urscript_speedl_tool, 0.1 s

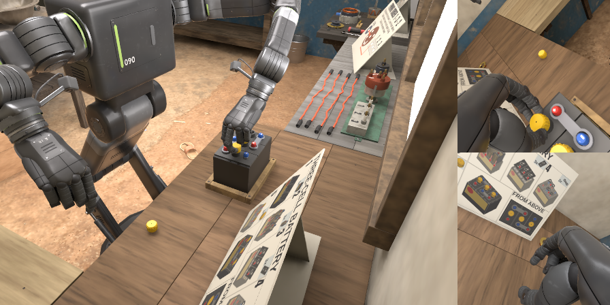R -259 433 423, 0 100 0, 81 0 -58, 20, tips 15 22 124, 15 72 126, 6 44 74, -10 41 66, -21 39 59. L 28 520 719, 0 100 0, 68 0 73, 17, tips 15 -29 124, 23 -62 125, 5 -61 125, -10 -42 56, -22 -42 51. Base. Camera 671, 1 61 80, 100 -2 0

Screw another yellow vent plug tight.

speedl(in_tool([0.000, 0.000, 0.000, 0.00, 0.00, 0.00]), a=5) # right
rq_move(201) # right
set_thumb([0.000, 0.000, 0.000]) # right
set_index([0.000, 0.000, 0.000]) # right
set_middle([0.000, 0.000, 0.000]) # right
set_ring([0.000, 0.000, 0.000]) # right
set_little([0.000, 0.000, 0.000]) # right
speedl(in_tool([0.000, 0.000, 0.000, 0.00, -0.03, 1.97]), a=5) # left
rq_move(248) # left
set_thumb([0.000, 0.000, 0.000]) # left
set_index([0.000, 0.000, 0.000]) # left
set_middle([0.000, 0.000, 0.000]) # left
set_ring([0.000, 0.000, 0.000]) # left
set_little([0.000, 0.000, 0.000]) # left
set_base([0.000, 0.000, 0.00])
